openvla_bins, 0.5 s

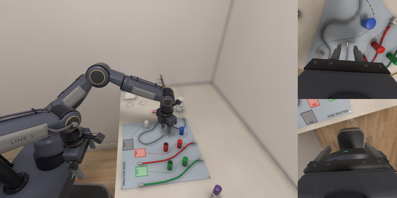R -232 229 580, 4 78 62, -5 62 -78, 110. L 94 165 853, 5 78 62, 57 49 -66, 40. Camera 713, -4 -78 -62

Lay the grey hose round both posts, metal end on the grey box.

128 128 128 128 128 128 255 129 146 143 128 128 128 92
